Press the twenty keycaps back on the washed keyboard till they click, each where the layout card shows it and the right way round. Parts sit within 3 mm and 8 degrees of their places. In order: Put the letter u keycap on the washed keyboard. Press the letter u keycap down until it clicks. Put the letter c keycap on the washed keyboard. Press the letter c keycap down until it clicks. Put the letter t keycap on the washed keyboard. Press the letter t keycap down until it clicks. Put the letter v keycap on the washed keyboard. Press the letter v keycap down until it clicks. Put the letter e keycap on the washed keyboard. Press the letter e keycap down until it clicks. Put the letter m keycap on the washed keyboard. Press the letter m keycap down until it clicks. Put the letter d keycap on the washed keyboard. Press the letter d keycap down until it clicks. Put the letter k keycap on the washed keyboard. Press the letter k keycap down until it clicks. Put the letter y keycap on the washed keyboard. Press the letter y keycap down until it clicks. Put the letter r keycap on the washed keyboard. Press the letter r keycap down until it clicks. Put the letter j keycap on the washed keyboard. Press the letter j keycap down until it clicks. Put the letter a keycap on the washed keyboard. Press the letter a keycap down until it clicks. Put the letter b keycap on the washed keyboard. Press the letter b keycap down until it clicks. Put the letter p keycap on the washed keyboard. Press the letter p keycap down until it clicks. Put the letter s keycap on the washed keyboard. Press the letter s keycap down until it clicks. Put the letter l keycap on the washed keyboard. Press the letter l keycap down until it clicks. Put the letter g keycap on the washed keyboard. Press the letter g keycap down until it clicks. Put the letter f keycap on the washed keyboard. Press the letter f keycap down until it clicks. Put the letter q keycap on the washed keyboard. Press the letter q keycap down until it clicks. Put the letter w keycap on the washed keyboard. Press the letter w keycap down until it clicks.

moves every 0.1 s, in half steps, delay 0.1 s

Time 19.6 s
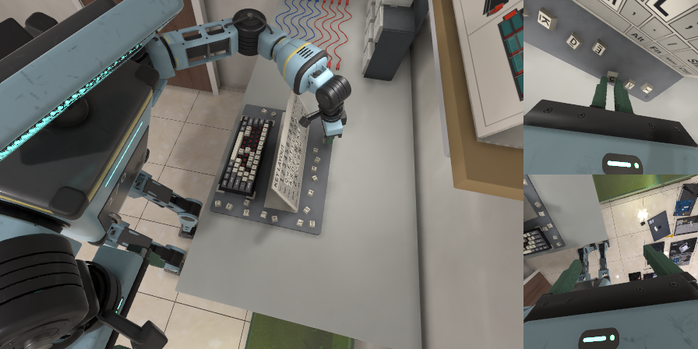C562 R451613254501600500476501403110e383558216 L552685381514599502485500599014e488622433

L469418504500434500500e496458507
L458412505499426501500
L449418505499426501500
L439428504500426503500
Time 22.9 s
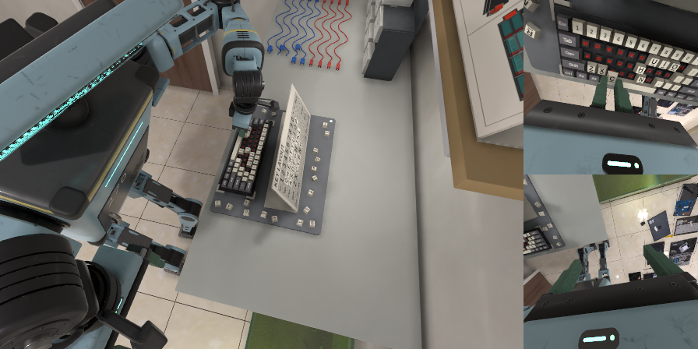C562 R451613254501600500476501403110e383558216 L480682385486599503478500402014e469620457

L500514500
L500510500
L500506500
L500504500500502500510
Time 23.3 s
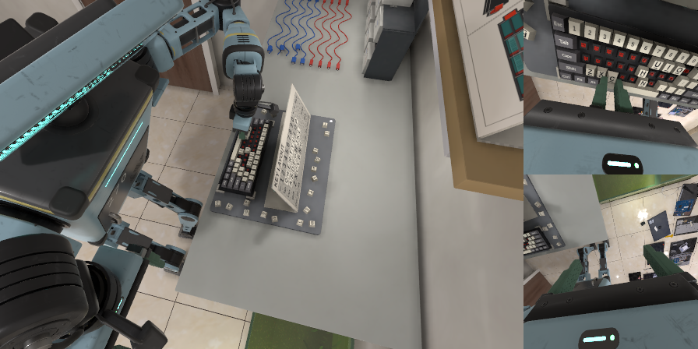C562 R451613254501600500476501403110e383558216 L480685385486599503478500402014e469620457

L500502500500502500507
hold
hold
hold
L500494500
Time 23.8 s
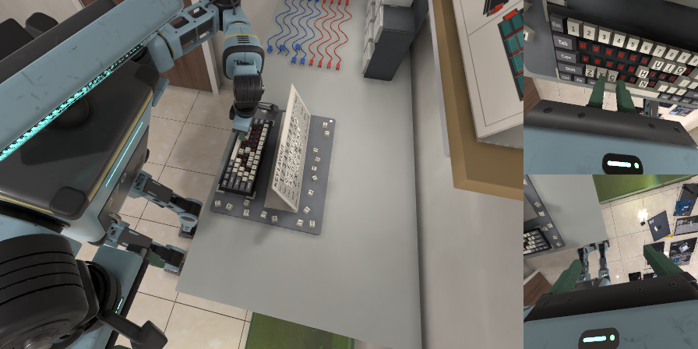C562 R451613254501600500476501403110e383558216 L480685385486599504477500403021e469621457

L500488500
L500490500
hold
hold
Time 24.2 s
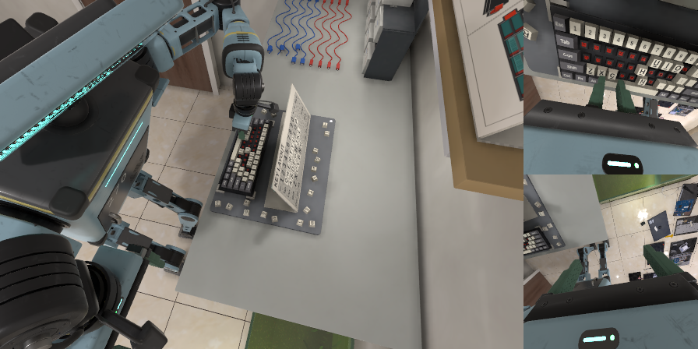C562 R451613254501600500476501403110e383558216 L480683385487599503477500403021e469620457

L500500500500500500479
hold
hold
hold
hold
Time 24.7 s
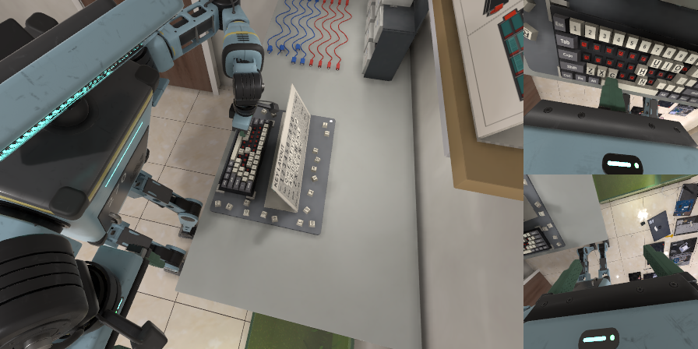C562 R451613254501600500476501403110e383558216 L480683385487599503477500403000e469620457

L500506500
L500514500
L500518500
L501516499
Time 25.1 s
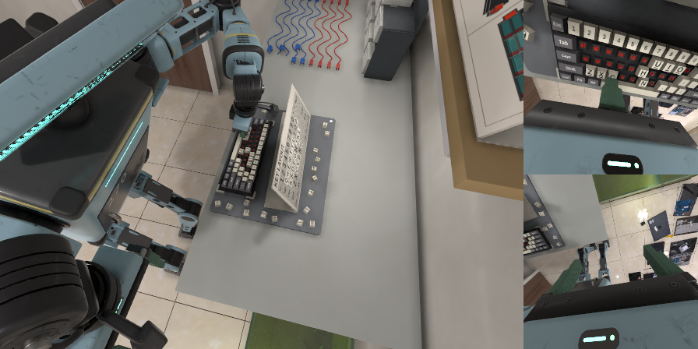C562 R451613254501600500476501403110e383558216 L480685385487599503477500403000e469621457

L501518499
L500520500
hold
hold
hold
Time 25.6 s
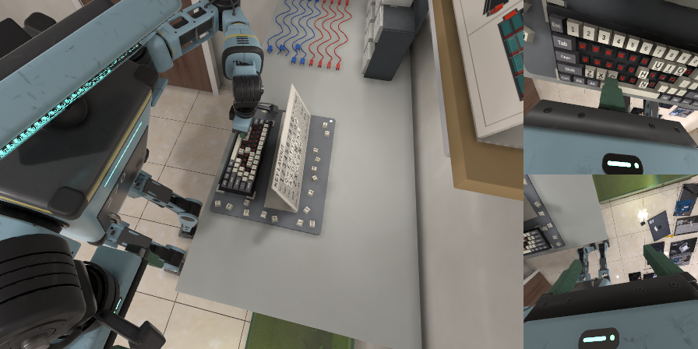C562 R451613254501600500476501403110e383558216 L480685385487599504477501403000e469621457

L500504500
L501488499499502501500e500488500
L503466500499508501500
L507442501500516500526
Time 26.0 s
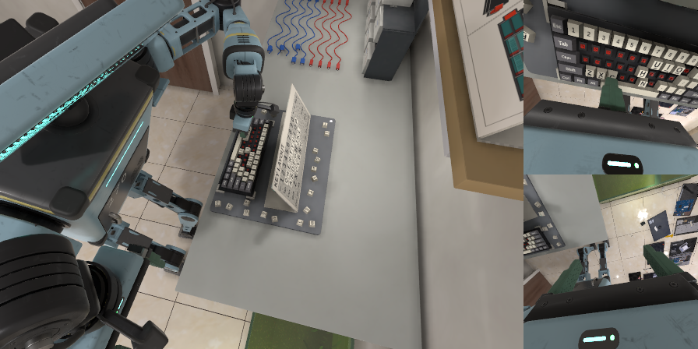C562 R451613254501600500476501403110e383558216 L480682385487599503474500403000e469619457

L519418506500528500500
L536400508500538500500
L556402513501546501500
L573414515501550501500
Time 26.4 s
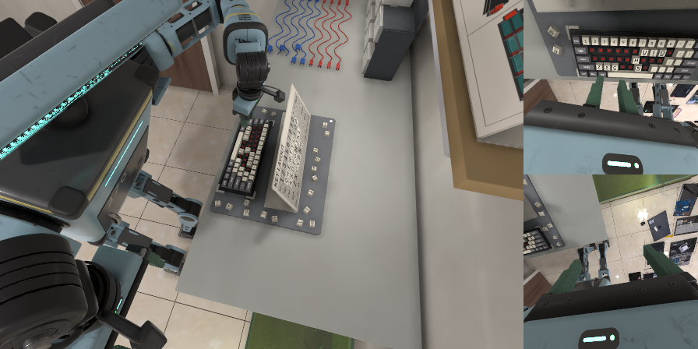C562 R451613254501600500476501403110e383558216 L487663387488599507450500413026e470613456

L587430517500550500500e519472479
L599446519501552499500e521476474
L607466522503552500500e525482469
L612486523503552500500
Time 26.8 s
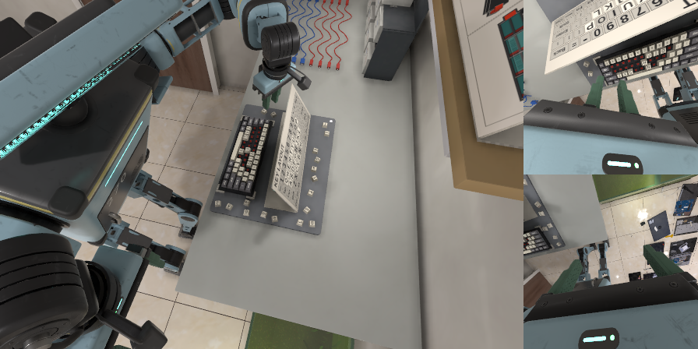C562 R451613254501600500476501403110e383558216 L508651391491599510421499438026e475608450

L614504523501552499500
L613522522501552499500
L610542522501552499500
L603556521503552497500
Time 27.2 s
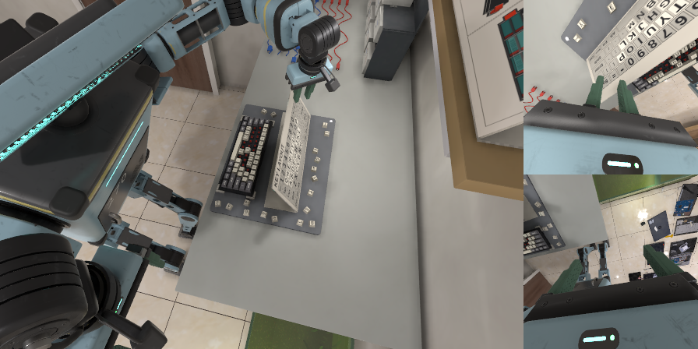C562 R451613254501600500476501403110e383558216 L532654395495599513404499472026e481610443

L593574520503552497500e524522468
L580586519500550497500e519524474
L565592518500546497500
L547590516500540497500
